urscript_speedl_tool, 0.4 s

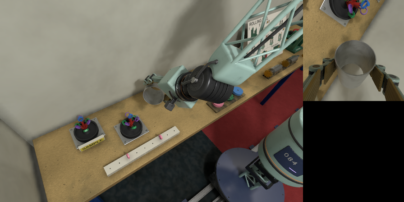R 48 552 508, -35 72 60, -71 -62 34, 87. Camera 718, 4 78 63, 100 -5 0

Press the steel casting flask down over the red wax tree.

speedl(in_tool([0.113, 0.094, -0.094, 0.00, 0.20, 1.70]), a=5)
rq_move(145)
